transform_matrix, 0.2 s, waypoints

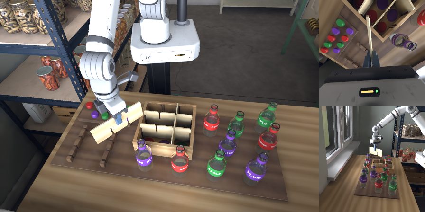R 616 -140 171, -4 2 -100, 81 58 -2, 3. Camera 1067 11 702, -69 -1 -73, 4 100 -5
matrix: -0.583 0.812 -0.040 0.616 0.812 0.584 0.023 -0.140 0.043 -0.019 -0.999 0.171; gripper: 0.003

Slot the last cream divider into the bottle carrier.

matrix: -0.708 0.704 -0.054 0.604 0.704 0.710 0.027 -0.112 0.057 -0.019 -0.998 0.176; gripper: 0.000
